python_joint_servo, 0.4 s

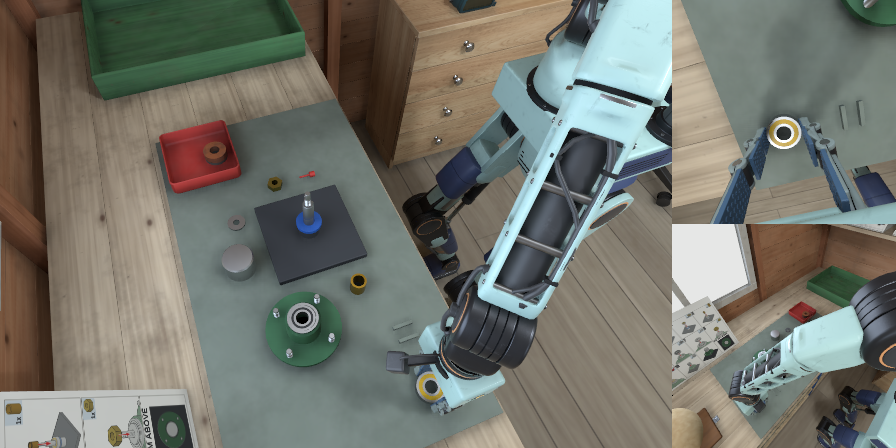R joints -37 49 5 93 -6 38 44, 440 348 37, 0 0 -100, 0 -100 0, 46. Torso joints 364. Base. Camera 651 424 748, -21 -48 -85, -93 35 3
arm.servo_j([-0.645, 0.854, 0.082, 1.621, -0.099, 0.670, 0.774])
arm.gripper.move(0.046)
torso.move(0.364)
base.move(0.000, 0.000, 0.000)

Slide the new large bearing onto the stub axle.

arm.servo_j([-0.619, 0.716, 0.094, 1.646, -0.086, 0.782, 0.748])
arm.gripper.move(0.038)
